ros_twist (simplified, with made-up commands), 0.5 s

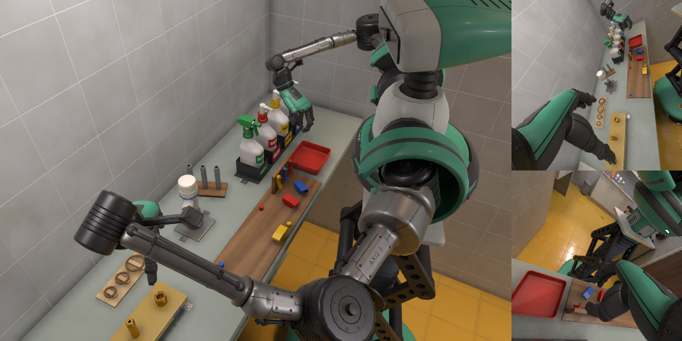R 286 -304 1045, 0 0 -100, -86 51 0, 38, tips 15 20 125, 24 73 126, 6 73 126, -10 41 66, -22 39 59. L 438 422 1259, 0 1 -100, -35 94 0, 96, tips 15 12 123, 21 -106 124, 4 -106 125, -13 -107 122, -28 -104 102. Base. Camera 156 784 1823, 19 -72 -67, -97 -24 -2

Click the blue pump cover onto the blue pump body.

right_twist: {linear: {x: -0.033, y: 0.100, z: -0.122}, angular: {x: 0.01, y: 0.02, z: 1.05}}
right_gripper: {position: 0.038}
right_thumb: {thumb_x: 0.000, thumb_y: 0.000, thumb_z: 0.000}
right_index: {index_x: 0.000, index_y: 0.000, index_z: 0.000}
right_middle: {middle_x: 0.000, middle_y: 0.000, middle_z: 0.000}
right_ring: {ring_x: 0.000, ring_y: 0.000, ring_z: 0.000}
right_little: {little_x: 0.000, little_y: 0.000, little_z: 0.000}
left_twist: {linear: {x: 0.000, y: 0.000, z: 0.000}, angular: {x: 0.00, y: 0.00, z: 0.00}}
left_gripper: {position: 0.096}
left_thumb: {thumb_x: 0.000, thumb_y: 0.000, thumb_z: 0.000}
left_index: {index_x: 0.000, index_y: 0.000, index_z: 0.000}
left_middle: {middle_x: 0.000, middle_y: 0.000, middle_z: 0.000}
left_ring: {ring_x: 0.000, ring_y: 0.000, ring_z: 0.000}
left_little: {little_x: 0.000, little_y: 0.000, little_z: 0.000}
cmd_vel: {linear: {x: 0.000, y: 0.000}, angular: {z: 0.000}}
